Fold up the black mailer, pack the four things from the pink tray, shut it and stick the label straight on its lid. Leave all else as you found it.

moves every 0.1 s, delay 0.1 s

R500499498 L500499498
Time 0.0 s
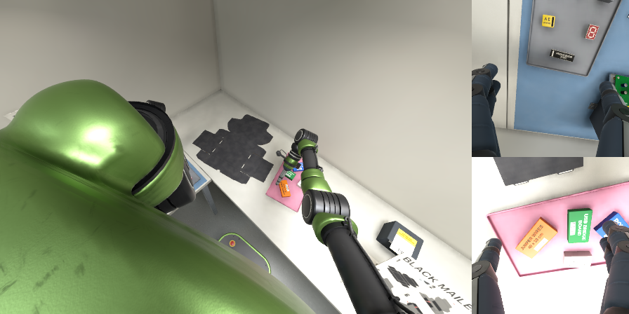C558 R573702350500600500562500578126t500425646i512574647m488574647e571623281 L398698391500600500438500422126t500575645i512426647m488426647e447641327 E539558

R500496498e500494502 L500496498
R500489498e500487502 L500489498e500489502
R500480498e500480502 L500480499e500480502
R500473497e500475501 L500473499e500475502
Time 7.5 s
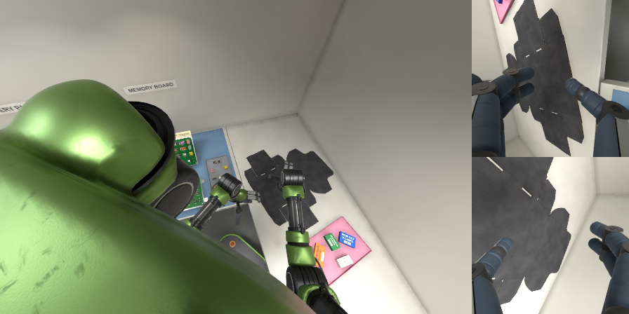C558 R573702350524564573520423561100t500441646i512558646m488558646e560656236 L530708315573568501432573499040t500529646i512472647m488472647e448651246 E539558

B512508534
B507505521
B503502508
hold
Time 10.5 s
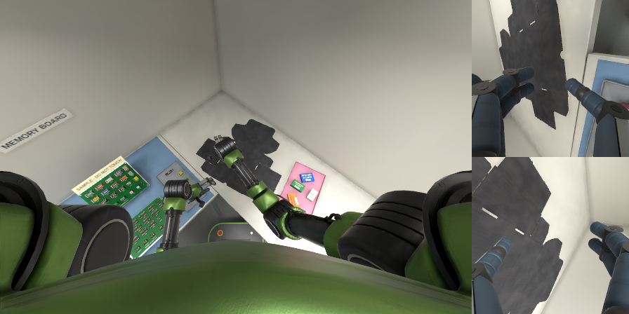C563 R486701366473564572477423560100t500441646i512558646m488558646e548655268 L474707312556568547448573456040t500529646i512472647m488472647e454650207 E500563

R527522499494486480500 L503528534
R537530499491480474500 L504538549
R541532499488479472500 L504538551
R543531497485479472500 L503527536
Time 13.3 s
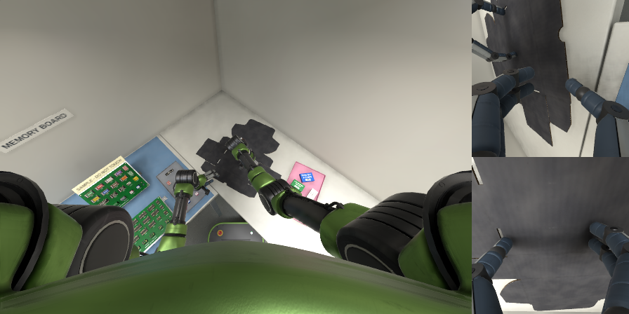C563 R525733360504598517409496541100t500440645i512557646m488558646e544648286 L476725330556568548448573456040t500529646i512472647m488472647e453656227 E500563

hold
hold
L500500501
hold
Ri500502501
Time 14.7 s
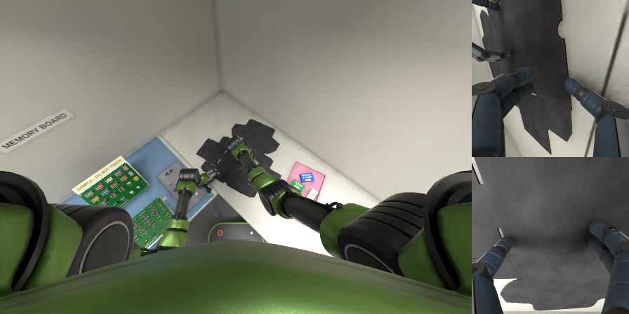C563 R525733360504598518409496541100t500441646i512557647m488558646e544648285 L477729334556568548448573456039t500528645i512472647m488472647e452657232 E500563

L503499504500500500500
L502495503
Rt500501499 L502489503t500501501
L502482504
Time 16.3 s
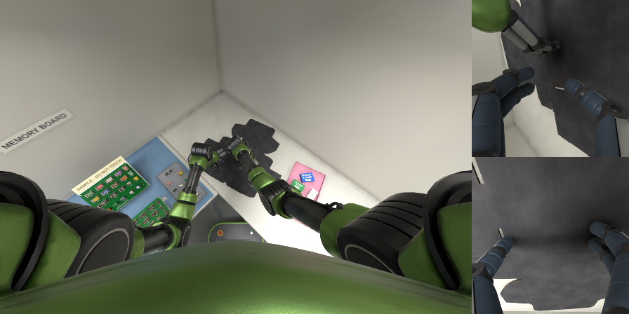C563 R525733360504598517409496542100t500441646i512558647m488558646e544648285 L491715358556568547448573456041t500529646i512472647m488472647e454658255 E500563

hold
hold
L491494483
L481490467500501500500
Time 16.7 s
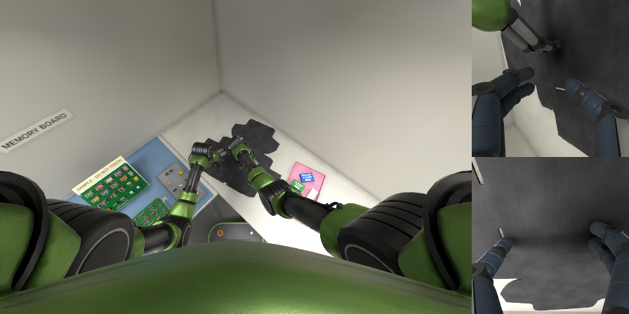C563 R525733360504598518409496542100t500441646i512558646m488558646e544648285 L491715359556568547448573456041t500529646i512472647m488472647e455658256 E500563

L473494454
Rt500500499 L471502450
L473514453
L476523458
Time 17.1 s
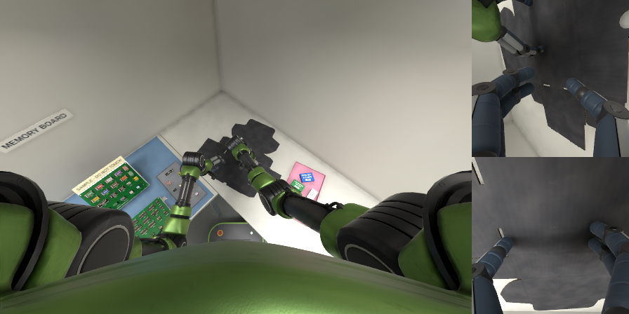C563 R525733360504598518409496542100t500441645i512558646m488558646e544648285 L483714344556568547448573456041t500529646i512472647m488472647e452658242 E500563

Ri500501501 L480531465
L485535472
L492533485
Rt500499501 L498526496
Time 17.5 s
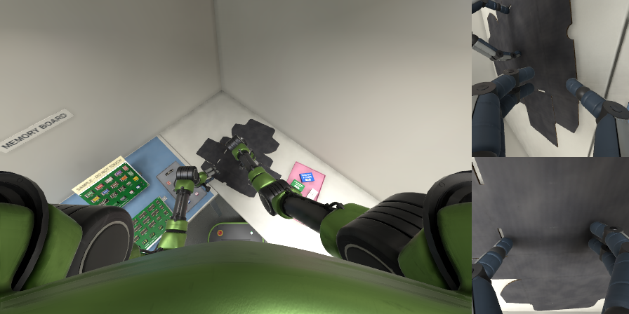C563 R525733360504598518409496542100t500441645i512558647m488558646e544648285 L476724333556568547448573456041t500529646i512472647m488472647e452657230 E500563

L503516504
L505507508
L505502509
L505501509t500502500
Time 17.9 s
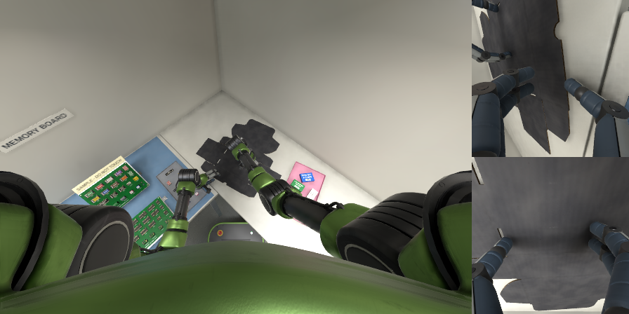C563 R525733360504598518409496542100t500440646i512558647m488558646e544648285 L477730334556568547448573456038t500527646i512472647m488472647e453657232 E500563

L504501506t500503500
L503500504
Ri500502500 L502495503
Rt500501500 L502489503t500503501
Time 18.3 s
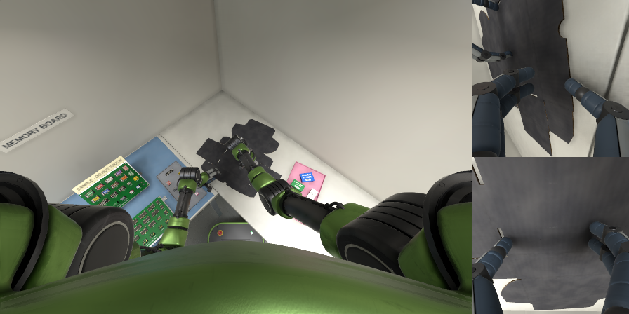C563 R525733360504598518409496542100t500440646i512558647m488558646e544648286 L478729335556569547448573456040t500528645i512472647m488472647e452657234 E500563

L502483504
L503478506
L506474510
L510472516t500496499
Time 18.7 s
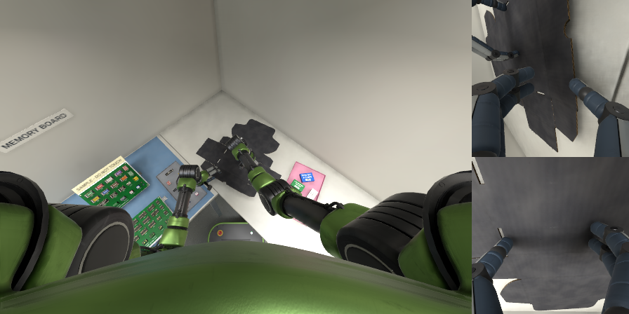C563 R525733360504598518409496542100t500441646i512559646m488558646e544648285 L478724336556569547448573455046t500535646i512472647m488472647e452657233 E500563

L515474524t500493499
Ri500500501 L519479532t500489498
L523486537t500487498
Rt500501500i500498501 L525492539t500486498
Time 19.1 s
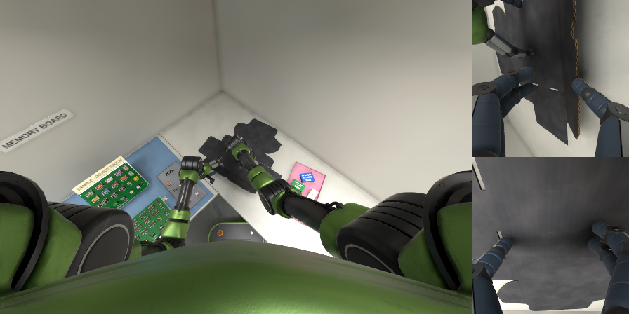C563 R525733360505598518409497542103t500439645i512561646m488558646e544648286 L483717344555569546447572455048t500537646i512472647m488472647e453658239 E500563

Ri500497501 L527498542t500488499
Rt500502500i500496501 L527507541t500494501
Ri500495501 L519506530t500499501
Ri500494501 L510502515t500500501
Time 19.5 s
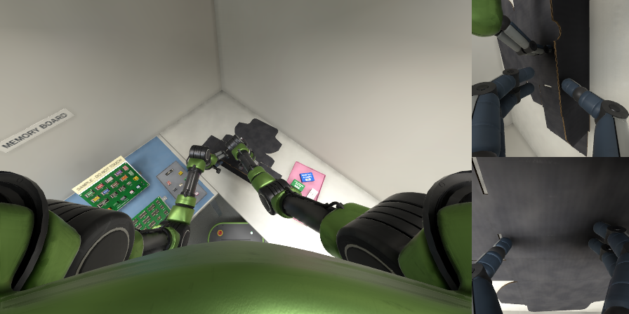C563 R525733360504598517409497542103t500440645i512562646m488558646e544648286 L490716356556569546447572455034t500523644i512472647m488472647e454658252 E500563

Rt500502501i500492502 L504500505t500502501
Lt500503501
Ri500491502 Lt500503501
Rt500503501i500490502 Lt500504501
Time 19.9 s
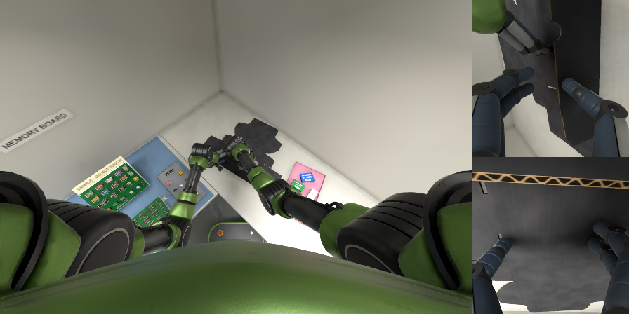C563 R525733360504598517409497542103t500440645i512562646m488558646e544648286 L491716358556569547448573456036t500525645i512472647m488472647e455658256 E500563

Ri500489502 Lt500504501
Lt500505501
Ri500488502 L495495492500498500500t500499500i500502500m500502500
Rt500504500i500487502 L485486476500495500500t500494499i500504499m500504499
L477483464499489502500t500489497i500507498m500507498
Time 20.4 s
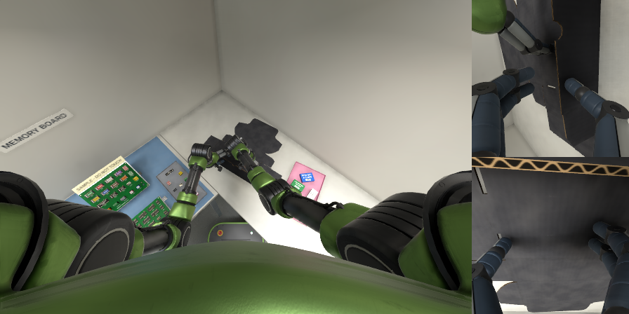C563 R524733360504598517409497542103t500439645i512562646m488558646e544648286 L491716358556569547448573455039t500528646i512472647m488472647e455658255 E500563

Ri500486502 L473489459496482504500t500487496i500508498m500508498
Rt500505501 L476501464491478508500t500494499i500504500m500504500
Rt500506501i500485502 L483514474484477512500t500506502i500499501m500499501
Ri500484502 L491522487483482513500t500505503
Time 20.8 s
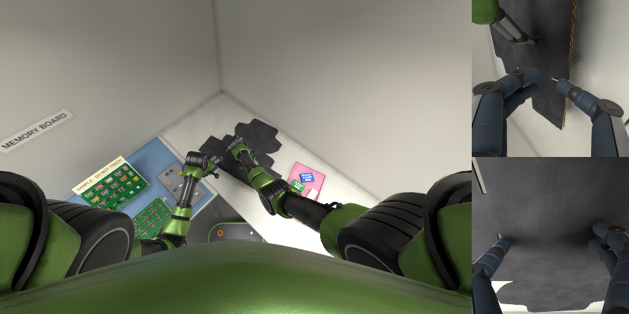C563 R525733360504598518409496542103t500439645i512561646m488558646e544648286 L482713345541575552455566441021t500517643i512479645m488479645e452658242 E500563

L498524498488489509500t500500501i500501500m500501500
Rt500506502i500483503 L502521503t500498501i500503501m500503501
Rt500507502 L504516505
Ri500482502 L504510504t500497501i500503501m500503501
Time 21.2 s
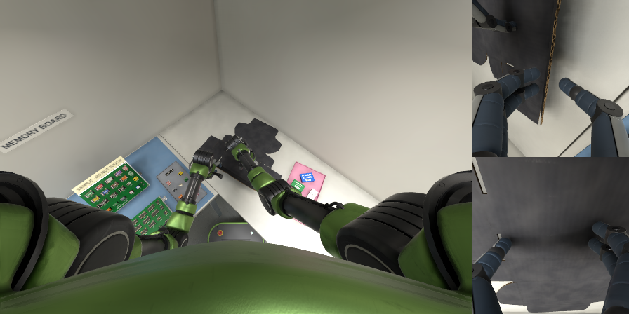C563 R524733359504598517409496542103t500439645i512561646m488558646e544648285 L480721343527585546458553427024t500520645i512479646m488479646e453658246 E500563

Ri500482502 L503506503t500499500
Ri500481502 Lt500494498i500504499m500504499
Rt500508501 Lt500499500i500503500m500503500
Ri500481502 Lt500497499i500503499m500503499
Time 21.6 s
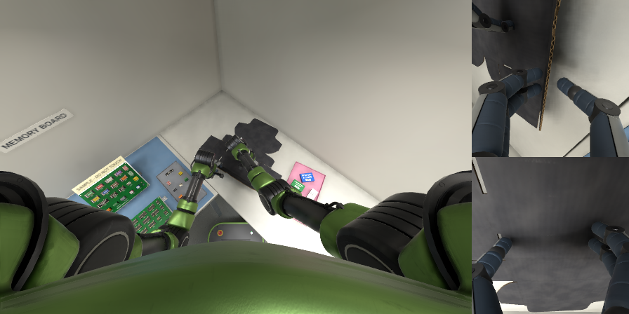C563 R524733360504598517409496542102t500439645i512560646m488558646e544648285 L481723344527585546458553427017t500516645i512482647m488482647e453658248 E500563

L501500500t500491497i500507498m500507498
Rt500508501i500480502 Lt500498500i500502500m500502500
Rt500509501 Lt500493497i500506498m500506498
L500500500t500504502i500500501m500500501
Ri500480502 Lt500498500i500502500m500502500
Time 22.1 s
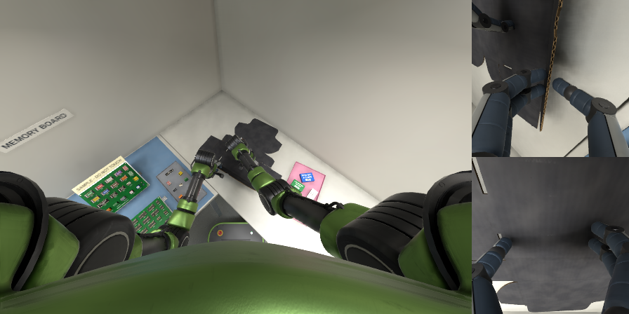C563 R524733360504598517409496542102t500440645i512560646m488558646e544648285 L481724344527585546458553427008t500511644i512487646m488487646e453658248 E500563

Lt500502502i500500501m500500501
Ri500479502 Lt500498500i500502500m500502500
Rt500509502 Lt500491496i500508497m500508497
Lt500499500i500501500m500501500
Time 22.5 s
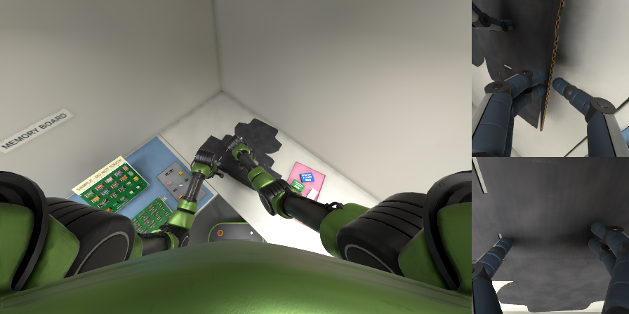C563 R525733360504598517409496542102t500440645i512559646m488558646e544648285 L481724344527585546458553427005t500511645i512489646m488488646e453658248 E500563

Rt500510502i500479502 Lt500495498i500504499m500505499
Lt500495498i500503499m500504498
Lt500489495i500508497m500509496
L501500500t500483491i500513494m500514493
R502503498 Li500513494
R501498499t500511501 Lt500483491i500514494m500515494
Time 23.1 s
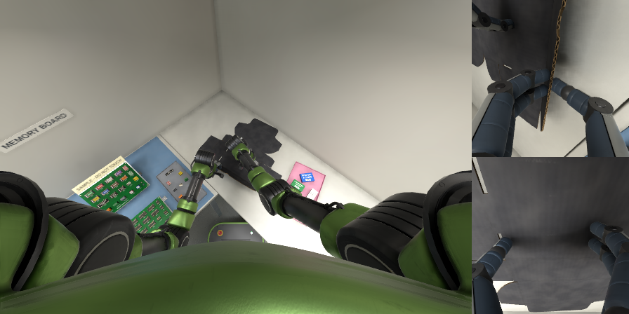C563 R525733360504598517409496542101t500440646i512558647m488558646e544648285 L481724344527585546458553427000t500507643i512492645m488491645e453658248 E500563

R501496501499497498500i500480502 L502500497499497500500
R499497505500492498500 L504500493499492500500
R498498507500488498500t500504500i500493500 L507500489500488500500m500515493
R499499508500486499500t500494499i500500501 L510500487500486500500
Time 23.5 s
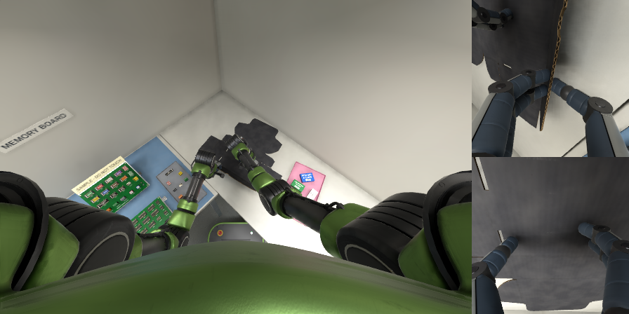C563 R525732360504598517408497539084t500449647i512542648m488558646e544648285 L481724344525585547460553425000t500507643i512493645m488491645e453658247 E500563

R499499508500485499500t500491499i500506500 L511500487500486500500
R499499508500485500500i500510500 L512500488500485500500
R498500509500485500500i500512499 L512500489500485500500
R498500509501485500500i500513499 L512500489500485500500i500511495
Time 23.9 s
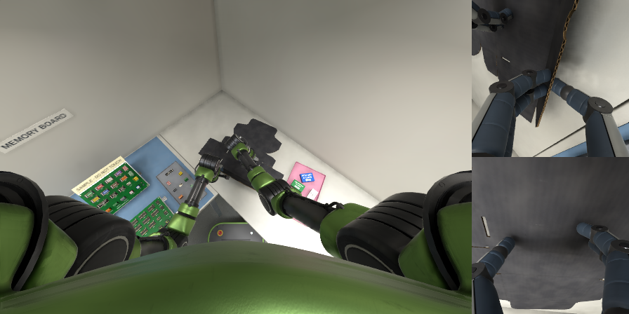C563 R524732363502598517403498523091t500443646i512544649m488558646e544648285 L484724340517585550473553420000t500507643i512494645m488490646e452658244 E500563

R498499509501485500500i500510498 L512500489499485500500
R499499508501485500500 L513500489499485500500i500510495m500518491
R499499509500486500500 L514500490500485500500
R499500509500486500500i500502500 L514500490500485500500
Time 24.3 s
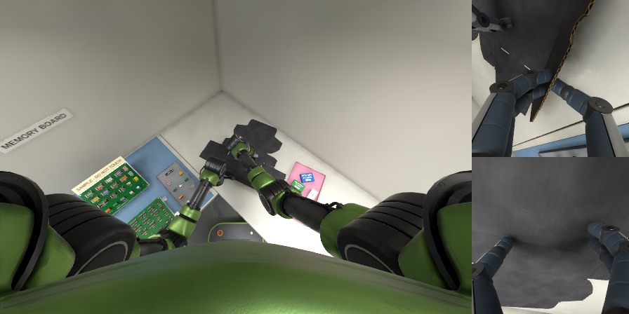C563 R523732366499598518400498505099t500441646i512556647m488558646e544648285 L488723336507585552487553416000t500507643i512495644m488489646e452658243 E500563

R499503507500488500500i500501500 L512500493500488499500i500508496m500520490
R499508504 L508501496
R500509501
hold
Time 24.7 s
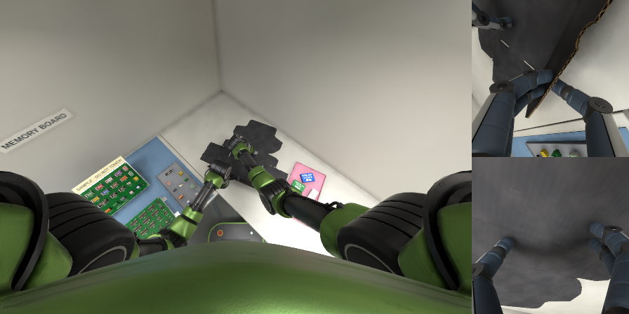C563 R523733369496598517400498491100t500441646i512558646m488558646e544648286 L491723334500585553499553415000t500507643i512495643m488488646e452658243 E500563

hold
L503500500t500484491i500507497m500522489
Ri500501501 L503500500500499500500
hold
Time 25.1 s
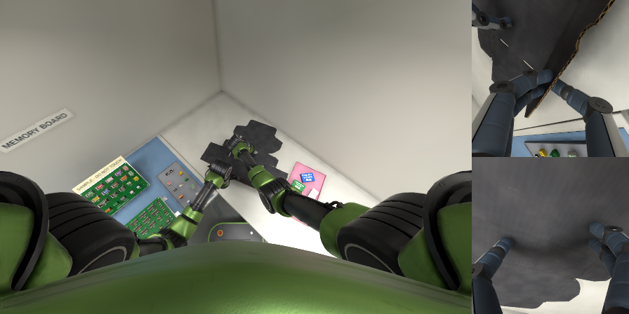C563 R523733370496598517400498490100t500440645i512558646m488558646e544648287 L492724334500585553500553415000t500507643i512495643m488487646e452658244 E500563

hold
hold
R499506500501496500500t500501501i500501501 L502500499
R495505502501493500500 L502500497
R491505504501489500500t500502501 L503500495i500506498m500523488
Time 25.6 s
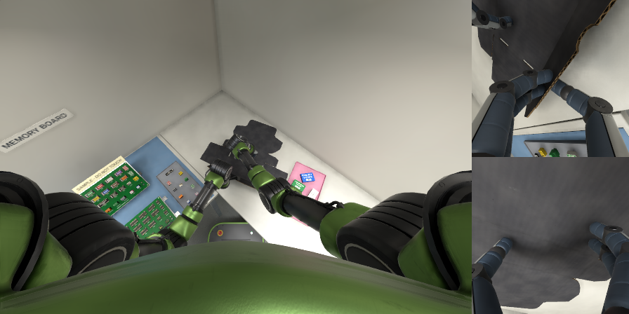C563 R522733370496598517401498489101t500440645i512557646m488558646e544648287 L492724334499585553500553415000t500507643i512495644m488487646e452658244 E500563

R487505505500487499500i500503501 L505499493
R485506504500486499500 L505499493
R484506504501485499500t500504500i500503500 L504499493
R482506504501485500500 L504499493
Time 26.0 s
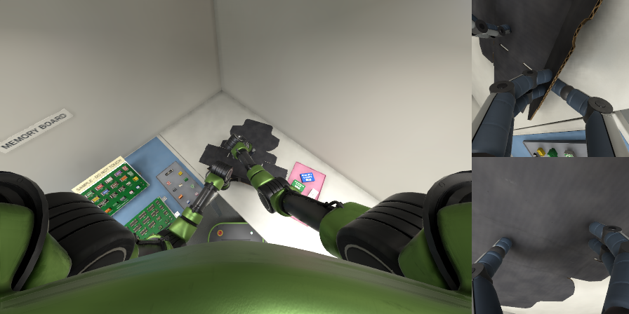C563 R518733372493599516403497475101t500439646i512557647m488558646e542647287 L492724332499585553500553415000t500507643i512494644m488489646e450658243 E500563

R481506504501486500500 L504500493
R481505505501487499500t500504501 Li500508496m500520490
R481505505501488499500
R484505504500489500500
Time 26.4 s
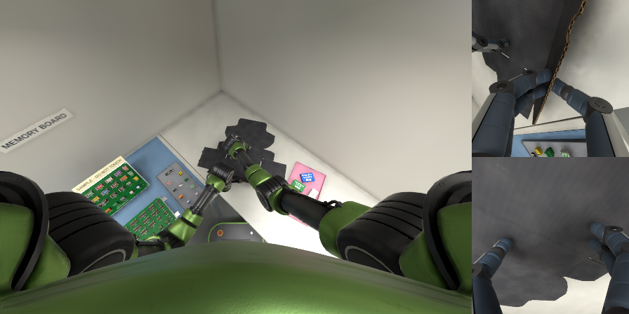C563 R512733374491598515409498459101t500440645i512558646m488558646e541646288 L494724330499585553500553415000t500507643i512494645m488490645e450658242 E500563

R487505502501492500500
R492505500501495500500 L500499499
hold
hold
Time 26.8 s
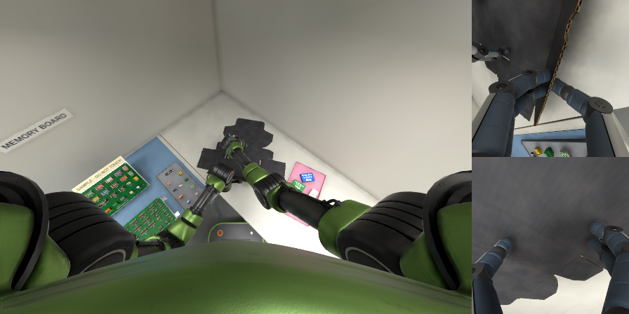C563 R508733376489598514414498449100t500441645i512558646m488558646e539645290 L494724330499585553500553415000t500507643i512493644m488490645e450658242 E500563

hold
hold
R499497498500502500500t500502501
R501489497500505500500i500501501
R510488495500513500500
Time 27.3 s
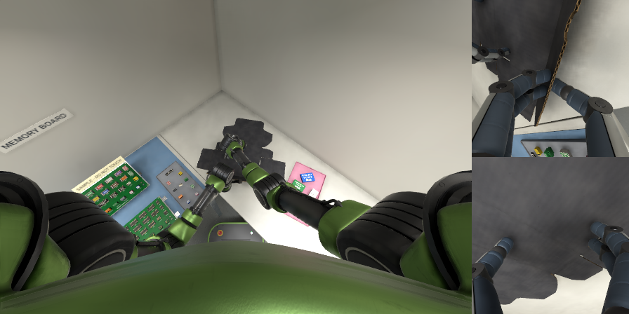C563 R507733376489598514414498449100t500442646i512559647m488558646e539645290 L494724330499585553500553415000t500507643i512493644m488490645e450658241 E500563

R521490491500522500500t500499500i500499500
R534496485500529500500t500498499
R541498481501532500500i500498499
R543500475500532500500
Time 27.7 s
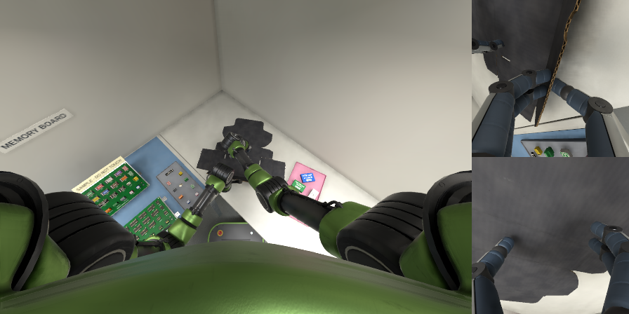C563 R515729372493598516404498473099t500442646i512559647m488558646e541646287 L494724329499585553500553415000t500507643i512493644m488490645e450658241 E500563

R540500471500532500500
R538502465500532500500
R534503462500530499500
R524502471499522499500
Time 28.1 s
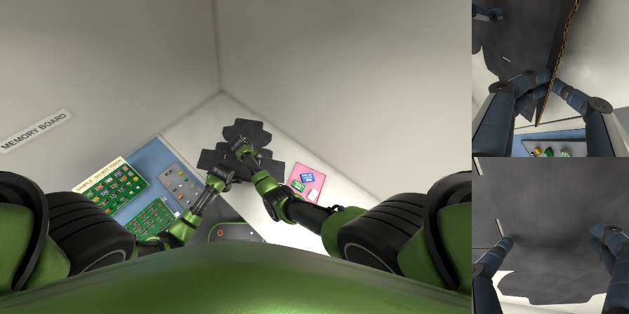C563 R529730362499598518401497511100t500441645i512557646m488558646e547651280 L494724329499585553500553415000t500507643i512493644m488491645e450658241 E500563

hold
R504500495
hold
R500500499500500500500
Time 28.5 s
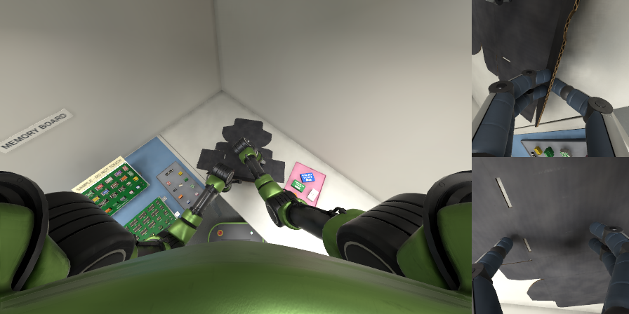C563 R534730357503598518403498525100t500441645i512558646m488558646e550653276 L494724330499585553500553415000t500507643i512493644m488491645e450658241 E500563

hold
hold
R500507499
R500513500500499500500
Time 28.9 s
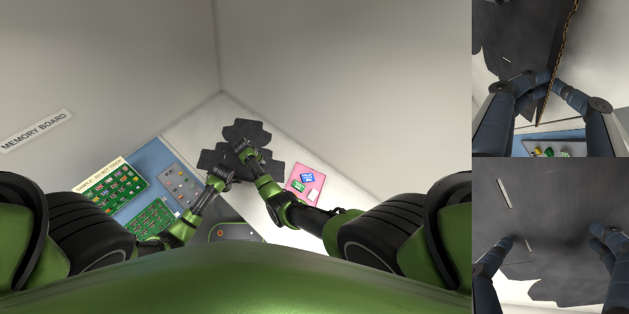C563 R534731357503598517403498525100t500441645i512558646m488558646e550653276 L494724330499585553500553415000t500507643i512493644m488491645e450658241 E500563

R496513504500496500500
R493507509500492500500
R490506513500489500500
R488506516501488500500i500504501
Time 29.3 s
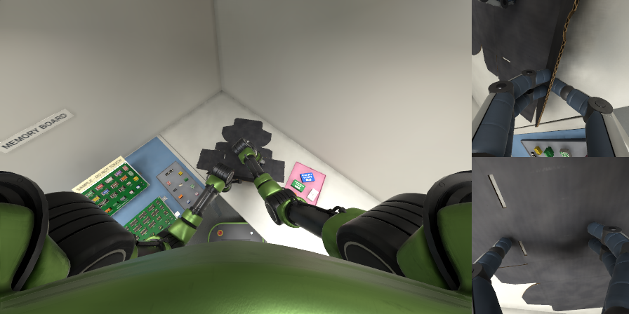C563 R532733359501598517402498519100t500439645i512554646m488558646e549652278 L494724330499585553500553415000t500507643i512493644m488491645e450658242 E500563

R487506516501488499500t500503501
R487506514500489499500i500506501
R490506510500492499500t500504501i500508501
Rt500504501
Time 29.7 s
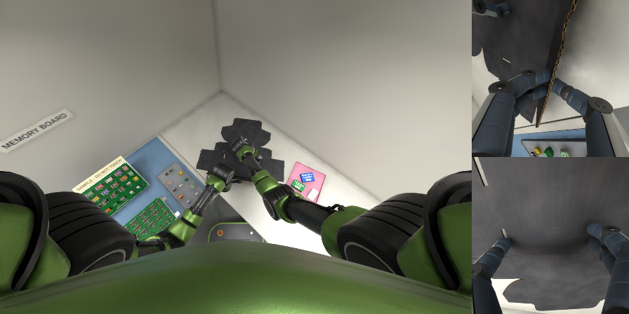C563 R528733365498598517400497506101t500439645i512555646m488558646e547650282 L493724330499585553500553415000t500507643i512493645m488491645e450658242 E500563

Ri500507501
Rt500504501i500507501
Rt500505501
Ri500507500
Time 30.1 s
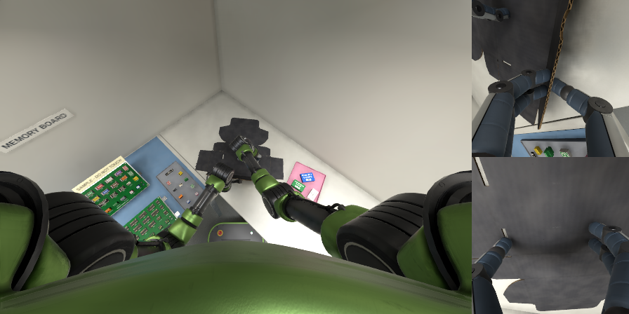C563 R528733365497599517400497504101t500440645i512557647m488558646e546650283 L493724330499585553500553415000t500507643i512493645m488491645e450658242 E500563

R496506501501498498500i500507500
R491506505501495498500
R487506509501491498500
R485506511500489499500t500505501
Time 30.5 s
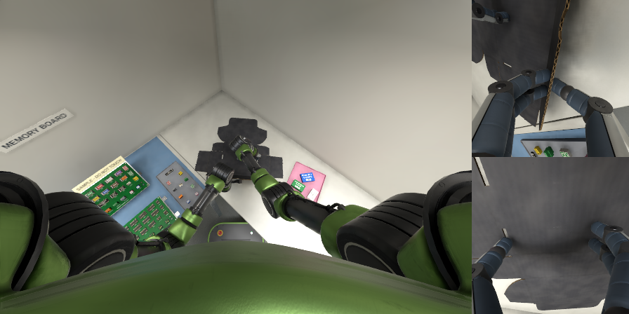C563 R526733367497598517400497500101t500440645i512560647m488558646e546650283 L493724330499585553500553415000t500507643i512493645m488491644e450658242 E500563

R487506509500490499500 Li500511496m500517492
R491506505t500504501i500503500m500498501
Rt500506501i500497501m500495501
Rt500510501i500493501m500493501
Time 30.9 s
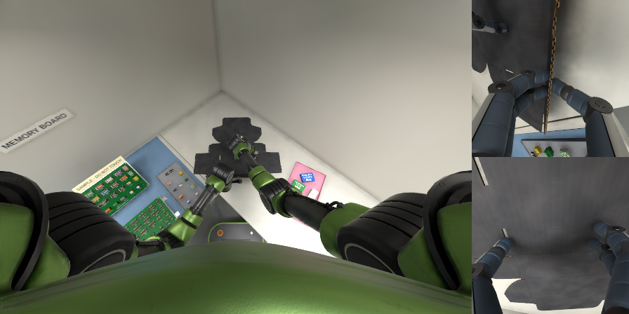C563 R523733370496598517400497491104t500440645i512563647m488558647e544648286 L494724330499585553501553415000t500507643i512492646m488492644e450658242 E500563

Rt500512501i500491501m500492500 Li500513495m500515493
Rm500494500
Rt500509501i500494501m500499500 L500500501t500486493i500511495m500514494
Rt500507501i500495501m500503500 L498500505t500491496i500507497m500510496
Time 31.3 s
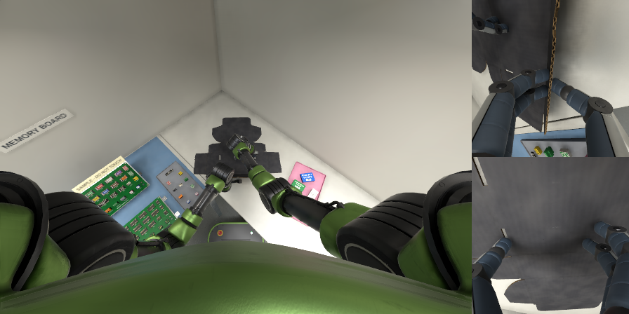C563 R523733370496598517400497491100t500439645i512563646m488550647e544648287 L493724330499585553501553415000t500507643i512492646m488492644e450658242 E500563

Rt500506501i500496501m500504500 L496500509t500494497i500504498m500507497
Rt500505501i500497501m500504500 L495499510499499500500t500498499i500501500m500502499
Rt500504501i500498501m500503500 L495499509t500500499i500499501m500499500
Rm500503500 L495497505t500501499i500498500m500497500
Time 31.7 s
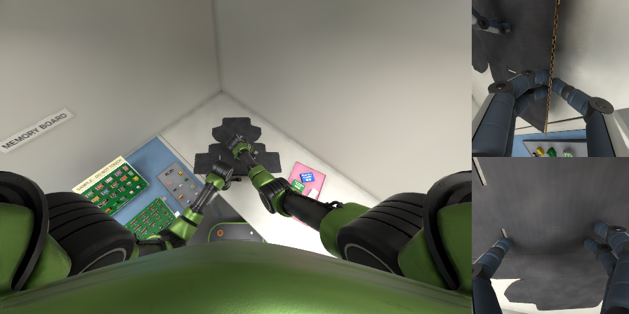C563 R522733370496598517400497491102t500439645i512563646m488553647e543648287 L493723333499585553501553415000t500508643i512492646m488492644e450658243 E500563

Rt500503501i500499501 L496492501500499500500t500500499i500499500m500499500
L497482494500501499500t500501500i500498500m500499500
L498474488500506498500t500504500i500494500m500496500
Rt500505501i500498501m500499500 L495479486501517495500t500507501i500493500m500495501
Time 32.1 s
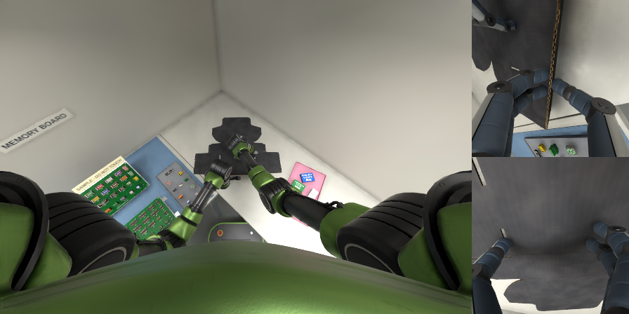C563 R522733370496598517400497491103t500438645i512562646m488555647e544648286 L492719332500585553501553415003t500510643i512490646m488490644e451658243 E500563

Rt500506501i500497501 L490488489503528492500t500507502m500495502
Rt500507501m500498500 L485497492505535491500i500497501m500496502
L483501495508538491500t500503502m500497502
Rt500506501m500499500 L482502495511539492500t500499500i500502500m500501500
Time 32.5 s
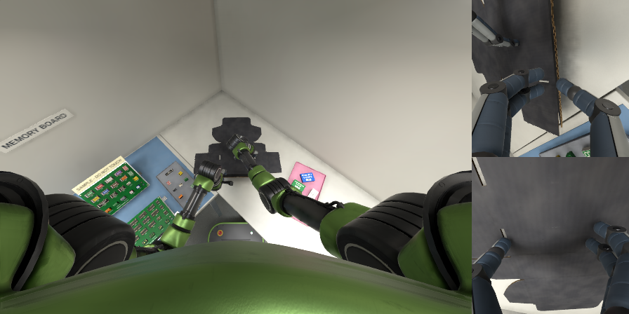C563 R522733370496598517400497491103t500439645i512562646m488555647e543648287 L489715329520583552483555418015t500516644i512484646m488485646e448657235 E500563

Rt500505501i500498501 L482502493513539494500t500501500i500501500m500499500
Rm500501500 L481504492514538496500t500499500m500501500
Rt500504501i500499501m500502500 L480506492514537498500t500501500m500499500
L478511494511535500500t500497499i500503499m500502499
